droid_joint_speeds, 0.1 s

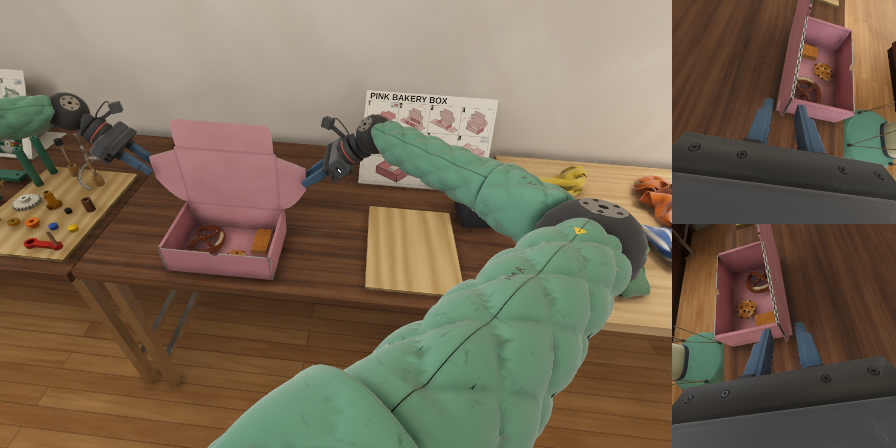R joints 76 48 -89 82 130 -57 -74, 881 -212 977, -1 76 -65, 100 0 -1, 28. L joints 77 47 -90 82 130 -56 -73, 882 202 977, -1 -75 -66, -100 0 1, 28. Torso joints 762. Base. Camera 128 -333 1528, 73 4 -68, 9 -100 3

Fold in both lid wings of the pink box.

[-0.01, -0.02, -0.04, 0.01, 0.00, 0.06, -0.01, 0.74, -0.02, -0.03, -0.02, 0.01, -0.02, 0.05, 0.01, 0.75, 0.004, 0.000, 0.000, 0.00]
